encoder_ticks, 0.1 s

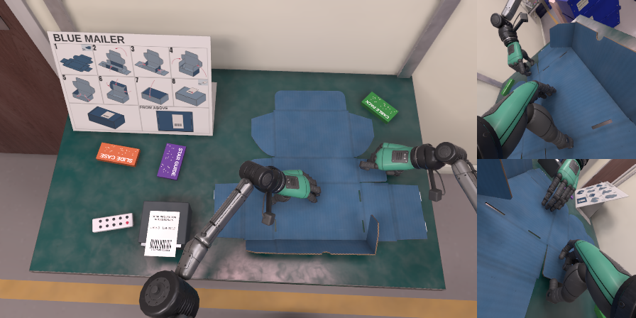R joints 73 30 -66 47 107 -63 -82, 647 -177 785, 14 6 -99, 16 98 8, 28, tips 16 18 106, 16 79 107, 6 44 74, -10 40 66, -22 39 60. L joints 63 32 -59 77 88 -66 -54, 553 67 795, 3 -3 -100, -10 99 -3, 96, tips 15 12 122, 21 -106 124, 4 -107 125, -13 -107 122, -28 -104 102. Torso joints 217. Base. Camera 210 210 1848, 40 1 -91, 1 -100 0
2878,2392,1293,2585,3265,1334,1118,28,16,18,106,16,79,107,6,44,74,-10,40,66,-22,39,60,2764,2408,1373,2925,3048,1301,1431,96,15,12,122,21,-106,124,4,-107,125,-13,-107,122,-28,-104,102,217,0,0,2048

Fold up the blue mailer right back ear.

2881,2382,1293,2568,3266,1331,1112,30,16,15,106,16,78,107,6,44,74,-10,41,66,-21,40,60,2762,2395,1362,2901,3039,1300,1426,96,14,7,122,21,-106,124,3,-109,126,-13,-107,122,-28,-104,102,216,0,0,2048
